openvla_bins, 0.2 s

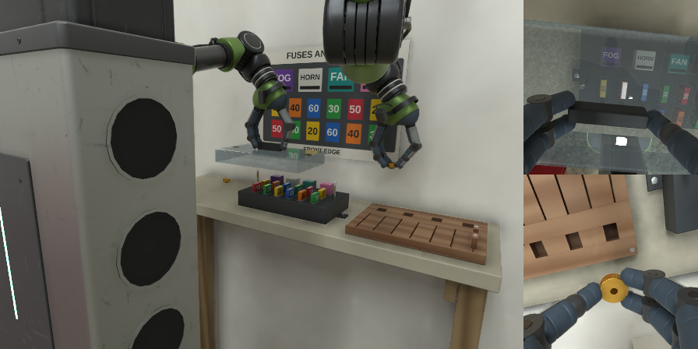R 307 -31 797, 3 96 27, -75 -16 64, 14, tips 0 -15 144, 12 17 146, -12 15 146. L 22 -81 873, 2 96 27, 84 14 -53, 60, tips 0 38 145, 12 -39 146, -12 -39 146. Base. Camera 1118, 1 -98 -22

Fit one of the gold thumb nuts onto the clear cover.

128 128 128 128 128 128 1 128 128 128 128 128 128 128 128 128 154 140 116 129 128 128 92 128 128 128 128 128 128 128 128 128 128 128 128
